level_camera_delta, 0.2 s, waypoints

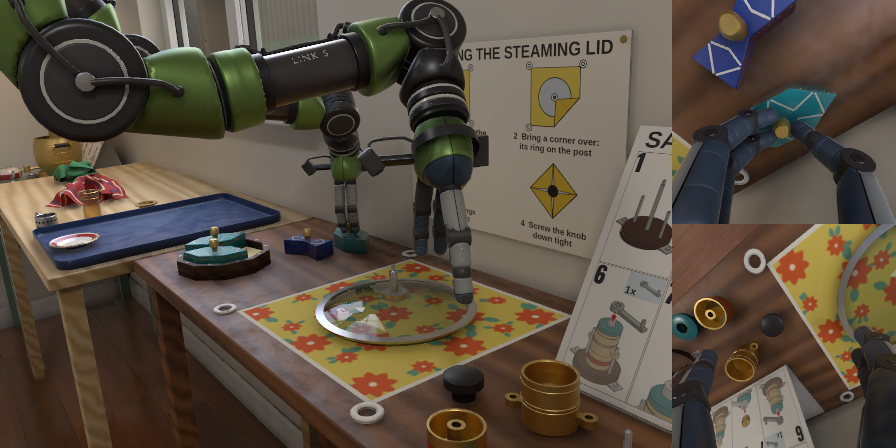R 100 221 626, 0 100 0, -7 0 100, 126, tips 0 -75 146, 12 74 147, -12 74 147. L 5 318 1176, 0 100 0, 16 0 99, 10, tips 0 14 146, 12 -14 147, -12 -12 147. Base. Camera 368, -2 26 96, 100 7 0

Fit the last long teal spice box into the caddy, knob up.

R500500500 L500500500500500500490t500496498i500503499m500504498 B500500500
